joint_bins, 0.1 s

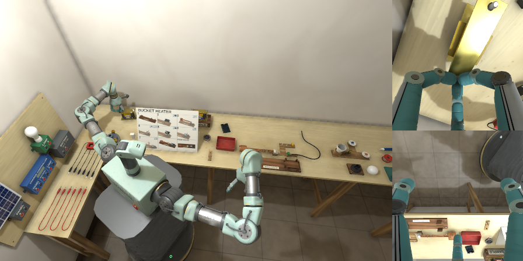R joints 153 76 -123 112 -124 145 68, 329 -438 256, 0 0 -100, 0 100 0, 142, tips 0 -82 147, 71 41 147, -71 41 147. L joints 121 82 -122 72 -120 109 -132, 385 655 80, 0 0 -100, 6 -100 0, 4, tips 0 10 133, 9 -5 133, -8 -5 133. Torso joints 264. Base. Camera -201 -574 1300, 50 40 -77, 61 -79 -2

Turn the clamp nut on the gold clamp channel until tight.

128 128 128 128 128 128 128 255 128 128 128 128 128 128 128 128 128 128 128 129 128 128 128 105 0 128 128 128 128 128 128 128 128 128 128 128 128 128
